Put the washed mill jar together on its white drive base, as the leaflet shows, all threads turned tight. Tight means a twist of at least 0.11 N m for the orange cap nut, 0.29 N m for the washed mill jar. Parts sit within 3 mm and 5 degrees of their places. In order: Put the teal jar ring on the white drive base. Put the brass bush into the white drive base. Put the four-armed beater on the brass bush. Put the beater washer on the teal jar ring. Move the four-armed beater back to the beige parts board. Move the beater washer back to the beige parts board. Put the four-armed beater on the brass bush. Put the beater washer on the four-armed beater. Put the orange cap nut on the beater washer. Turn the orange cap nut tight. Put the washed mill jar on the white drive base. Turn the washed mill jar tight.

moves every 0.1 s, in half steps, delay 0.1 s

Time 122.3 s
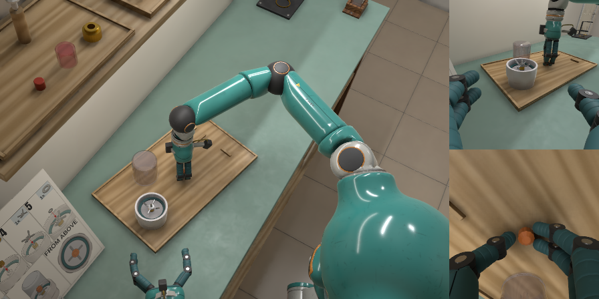C555 R493821455500600500523500403019t500482645i512518646m488518646e557759495 L484801377481517597598500520108t500563645i512438647m488438647e540794260

Rt500504500i500496500m500496500
Rt500502500i500495500m500495500
Rt500502499i500498499m500498499
Rt500508497i500495498m500495498
Rt500514494i500491496m500491496
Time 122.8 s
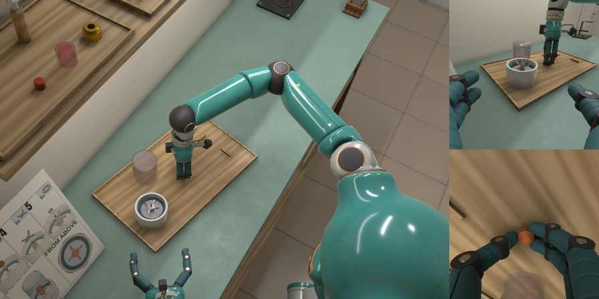C555 R493821455500600500523500403012t500484646i512514647m488514647e557759495 L484801377481517597598500520108t500563645i512438647m488438647e540794260

Rt500516493i500489496m500489496
Ri500488495m500488495
R500496500
R500492500
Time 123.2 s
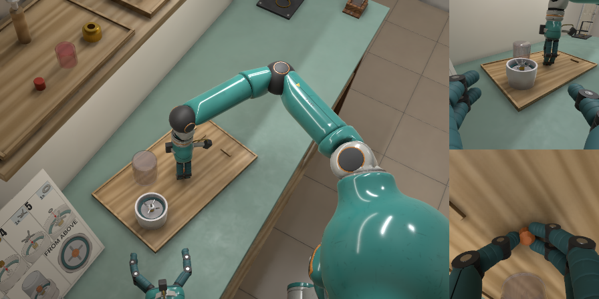C555 R493821455500600500523500403009t500487645i512514646m488514646e557759495 L484801377481517597598500520108t500563645i512438647m488438647e540794260

R500486500
R500484500
hold
R500496500
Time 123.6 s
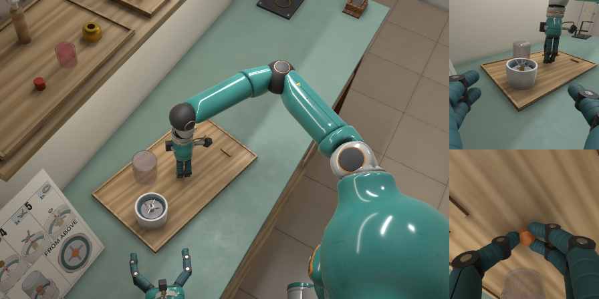C555 R493818455500600500523500403009t500487645i512513646m488513646e557758495 L484801377481517597598500520108t500563645i512438647m488438647e540794260

hold
hold
R497472495500482500500
R493444486500464500500 L499502503
R485432471498446501500 L495510521
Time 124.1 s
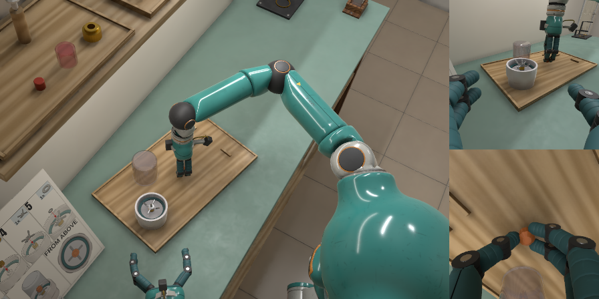C555 R493816455500600500528500404009t500487645i512513646m488513646e556757495 L484801377481517597598500520108t500563645i512438647m488438647e540794260

R480440461498432501500 L488522542
R477452455501426502500 L481532564e469516554
R477466455501426502500 L478538576500500500500e467520566
R478476457498424501500 L478540585e469524576
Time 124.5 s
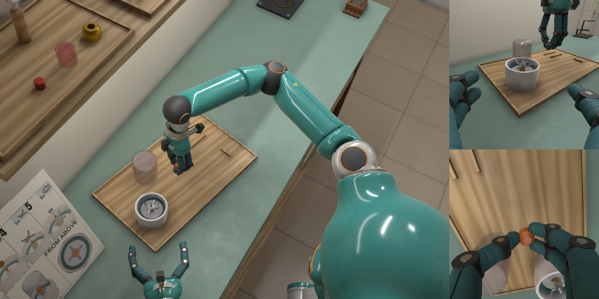C555 R489803448500600500567500426009t500487645i512513646m488513646e550755490 L482805385481517597598500519108t500563645i512438647m488438647e536797267

R479482459498426501500 L480538584500500500500e474522581
R478486457499426503500 L480532584
R477488455499424503500 L482526579
R475490452499424503500e465496462 L486518565
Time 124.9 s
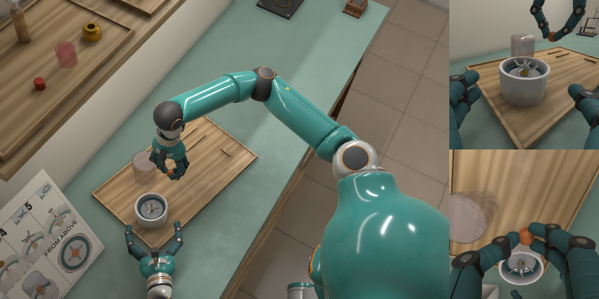C555 R485799438500600499596500473009t500487645i512513646m488513646e543755484 L478813403482517597598500519108t500563645i512438647m488438647e530802285

R473492447499426503500e462494456 L491512547
R469498435499428503500e457500446 L495506525
R465506428500432500500e454506436 L497502508
R469516439499448503500
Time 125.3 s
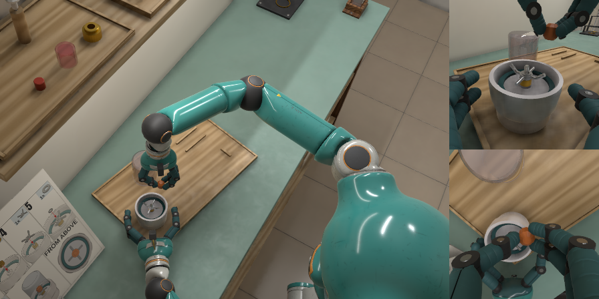C555 R479797427500600500596500528009t500487645i512513646m488513646e535755474 L475816414481517597598500519108t500563645i512438647m488438647e528804295

R480530461501468502500
R491520482499486503500
R497508495498496501500
hold
